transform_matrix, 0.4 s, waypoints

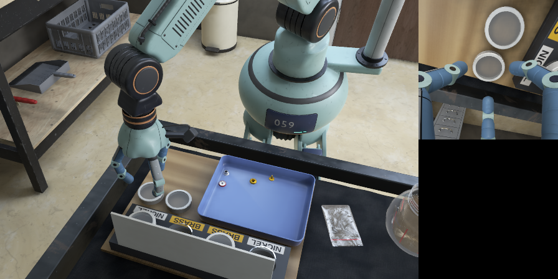R 436 -300 60, 1 0 -100, 93 -36 1, 62, tips 0 -39 146, 34 20 146, -34 19 147. Base. Camera 982 -84 668, -74 -12 -66, -16 99 0
matrix: 0.360 0.933 0.010 0.436 0.933 -0.360 0.003 -0.300 0.006 0.008 -1.000 0.060; gripper: 0.062; thumb: 0.000 -0.039 0.146; index: 0.034 0.020 0.146; middle: -0.034 0.019 0.147
base: 0.000 0.000 0.000

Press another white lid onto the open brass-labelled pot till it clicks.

matrix: 0.358 0.934 0.008 0.437 0.934 -0.358 0.002 -0.300 0.005 0.007 -1.000 0.055; gripper: 0.063; index: 0.034 0.021 0.146; middle: -0.034 0.020 0.147
